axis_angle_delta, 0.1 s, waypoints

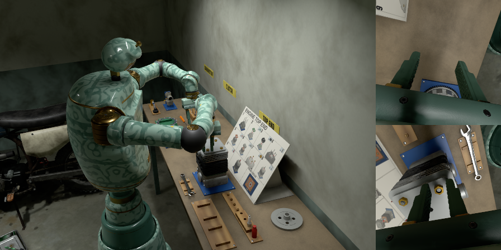R 419 -36 209, 0 1 -100, -100 -10 0, 24. L 370 251 207, 7 -20 -98, -97 -26 -1, 56. Base. Camera 381 -1330 976, -3 89 -45, 100 0 -6

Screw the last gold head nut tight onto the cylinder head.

right position: 0.0 0.1 0.0; rotation: -0.01 0.00 1.00 16.3
left position: 0.0 0.0 0.0; rotation: 0.28 0.35 0.90 0.2
base: 0.0 0.0 0.0
